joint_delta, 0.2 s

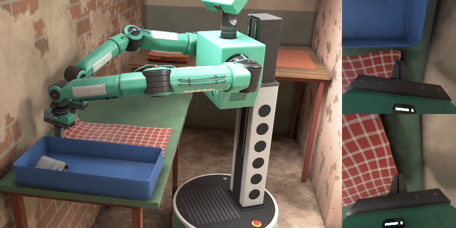R joints 102 -5 -124 47 -65 71 -19, 767 30 39, 14 -6 -99, 90 -41 15, 2. L joints 97 16 -113 46 -71 72 82, 823 179 29, 12 -6 -99, 81 -57 13, 2. Torso joints 523. Base. Camera 747 1560 731, -24 -88 -41, -97 26 2

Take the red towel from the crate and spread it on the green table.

R494497499488498500493498 L495491501483500500494498 B500500500
